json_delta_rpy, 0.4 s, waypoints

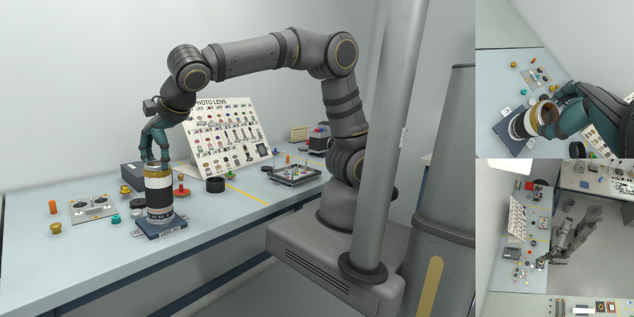R 293 413 153, -1 1 -100, 99 15 -1, 45, tips 13 10 104, 21 68 105, 5 68 105. Base. Camera -224 624 314, 73 -63 -27, -65 -76 2

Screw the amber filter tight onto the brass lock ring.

{"arm": {"position": {"x": -0.7, "y": 0.1, "z": 0.4}, "rotation": {"roll": -0.3, "pitch": -0.7, "yaw": -34.3}, "grip": 0.38, "thumb": {"thumb_x": 4.0, "thumb_y": 27.0, "thumb_z": -6.0}, "index": {"index_x": -2.0, "index_y": -15.7, "index_z": -2.8}, "middle": {"middle_x": -0.1, "middle_y": -15.8, "middle_z": -4.1}}, "base": {"forward": -0.1, "left": 0.0, "turn_left": 0.0}}
